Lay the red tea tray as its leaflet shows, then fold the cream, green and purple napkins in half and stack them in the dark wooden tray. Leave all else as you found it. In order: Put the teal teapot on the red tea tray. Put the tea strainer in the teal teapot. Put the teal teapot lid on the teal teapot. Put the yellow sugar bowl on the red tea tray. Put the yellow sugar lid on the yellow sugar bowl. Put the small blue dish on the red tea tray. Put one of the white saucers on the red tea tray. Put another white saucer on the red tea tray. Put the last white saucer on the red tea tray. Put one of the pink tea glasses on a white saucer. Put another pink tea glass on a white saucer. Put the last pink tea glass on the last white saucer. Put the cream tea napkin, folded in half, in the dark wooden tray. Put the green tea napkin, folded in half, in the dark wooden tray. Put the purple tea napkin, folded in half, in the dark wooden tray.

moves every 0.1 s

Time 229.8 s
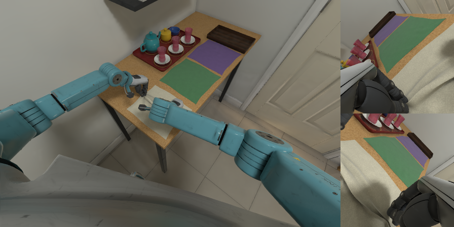C558 R506642336500600501555500584000t517552619i523553625m507545622e553582275 L468642369500600501436501423000t515461625i522451625m504455624e408581296 E515558

R500495500499501500500t503524484e502494505 L499495500
R500497500t502518488i497479489m497497498e501496503 L500497500
R500499499500500500500t500511493i498484493m497499500
Rt500503497i499489496m498502501
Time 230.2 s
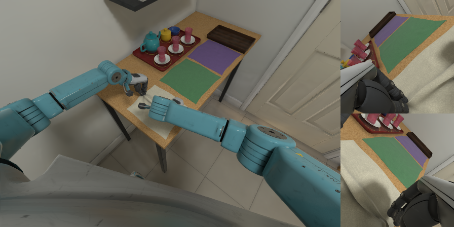C558 R506640336500600500555500583000t515553618i524550624m503546622e554580276 L468640369500600500437500423000t515461625i522451625m504455624e407580296 E515558

R500500500t500495501i498497500m500504503
Rt499488504i498506504m499504503
R499501501t499485504i500507503m499507502
R498501501t499484504i501508502m499508502
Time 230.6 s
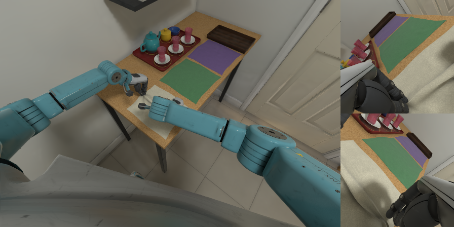C558 R506640336500600500555500583000t514553617i523549625m503547624e554580276 L468640369500600500437500423000t515461625i522451625m504455624e407580296 E515558

R498502500t499476505i501516504m499513503
R498502500t498470505i502521504m500521504
R499502500t499470504i503526503m500517501
R500502500t500483501i500511499m501515499
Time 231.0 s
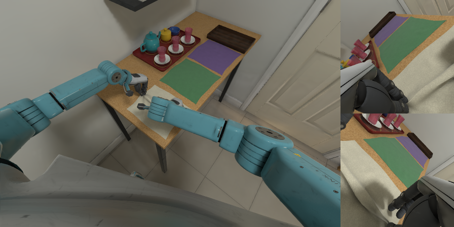C558 R505641336500600500555500583026t512526621i524567629m503566627e553580276 L468640369500600500437500423000t515461625i522451625m504455624e407580296 E515558

R500502500t501492501i499509498
Ri498503498m501505500
Rt501500501i498502498
Rt501501501
